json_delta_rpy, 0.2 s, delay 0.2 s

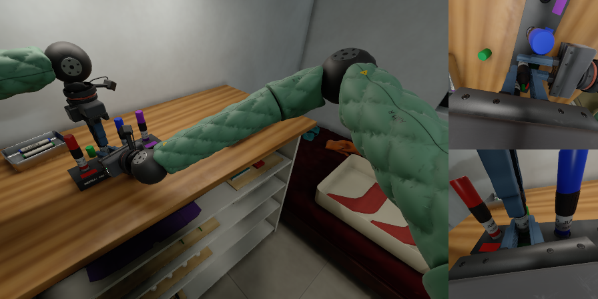R 654 354 57, 53 83 -17, 84 -54 0, 20. L 654 351 103, 0 0 -100, -64 -77 0, 24. Base. Camera 148 4 437, 80 -1 -59, -1 -100 0

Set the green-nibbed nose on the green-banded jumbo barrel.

{"right": {"grip": 0.00}, "left": {"position": {"x": 0.2, "y": 0.0, "z": -0.9}, "rotation": {"roll": 0.0, "pitch": 0.1, "yaw": 9.0}, "grip": 0.31}}
